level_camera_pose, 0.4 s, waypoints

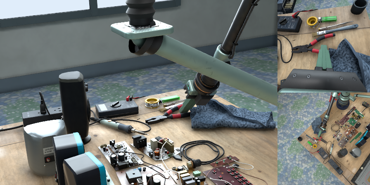R 116 505 1177, -34 76 56, 93 18 33, 0. Camera 524, -2 35 94, 100 4 0
R529626544466576556593518533000

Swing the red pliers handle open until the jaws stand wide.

R531626539466577554593518533000
